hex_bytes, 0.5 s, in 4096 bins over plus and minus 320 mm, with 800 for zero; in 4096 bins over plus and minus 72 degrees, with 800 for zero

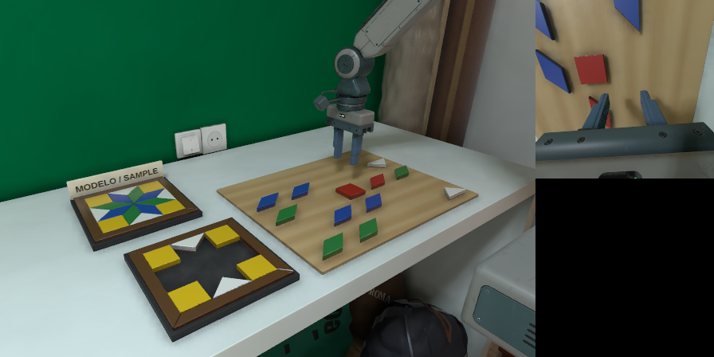R 192 341 863, 0 100 0, -57 0 82, 45. Base. Camera 418, 0 42 91, 100 0 0

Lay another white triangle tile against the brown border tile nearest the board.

52A83C81580080080097A800800800
